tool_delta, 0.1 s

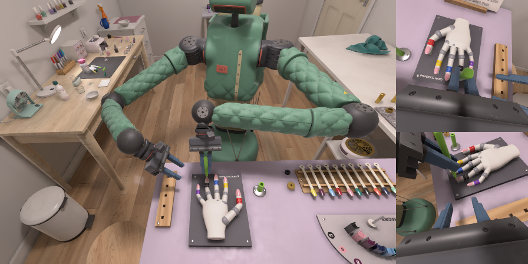R -113 603 402, 69 71 -12, -16 0 -99, 45. L -10 583 388, -1 78 -63, -100 0 2, 12. Base. Camera 675, -5 71 71, 100 7 0

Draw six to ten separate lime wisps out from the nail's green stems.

R500500500 L498500501500500500488
